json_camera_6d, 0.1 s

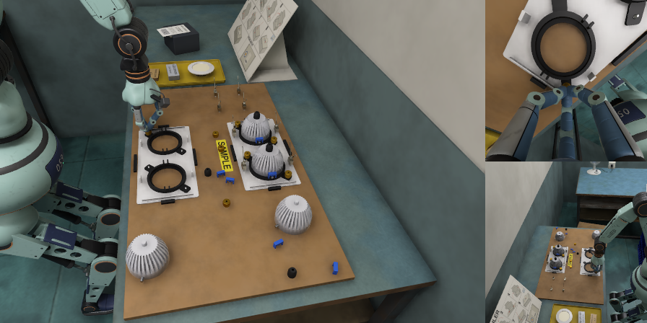R -265 -101 945, -5 72 69, -93 23 -30, 0, tips 0 -5 147, 6 4 147, -5 4 147. Base. Camera 637, 4 -73 -69
{"arm": {"position": [-0.265, -0.101, 0.945], "rotation": [0.375, 0.652, -0.659, -0.926, 0.225, -0.304], "gripper": 0.000, "thumb": [0.000, -0.005, 0.147], "index": [0.006, 0.004, 0.147], "middle": [-0.005, 0.004, 0.147]}, "base": [0.000, 0.000, 0.000]}

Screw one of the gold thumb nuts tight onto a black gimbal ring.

{"arm": {"position": [-0.265, -0.102, 0.942], "rotation": [0.559, 0.590, -0.582, -0.828, 0.355, -0.435], "gripper": 0.000, "thumb": [0.000, 0.005, 0.142], "index": [-0.006, -0.003, 0.140], "middle": [0.008, -0.005, 0.139]}, "base": [0.000, 0.000, 0.000]}
